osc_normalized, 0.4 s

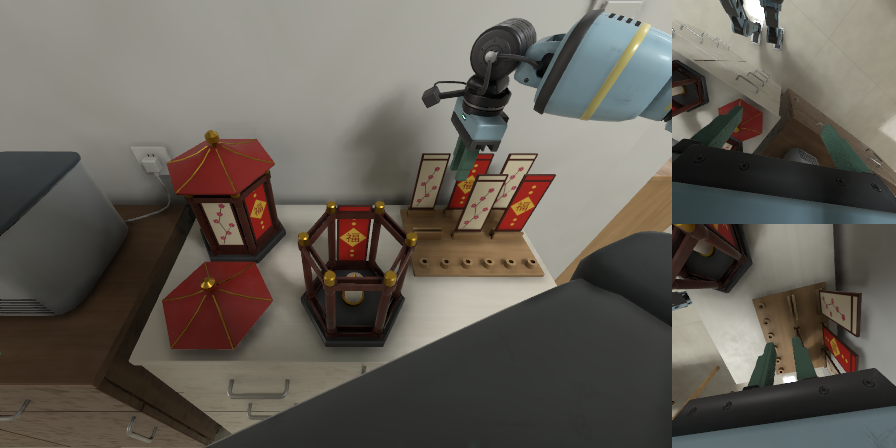R 457 -438 241, 0 1 -100, 92 -38 0, 24. L 270 226 372, 0 0 -100, 0 100 0, 110. Base. Head -23 46. Camera 108 -31 579, 64 -27 -72, -39 -92 0

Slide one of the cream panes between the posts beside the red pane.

[-0.032, -0.503, -0.049, -0.014, -0.008, 0.000, 0.51, 0.000, 0.000, 0.000, 0.000, 0.000, 0.000, -1.00, 0.000, 0.000, 0.000, 0.000, 0.000]
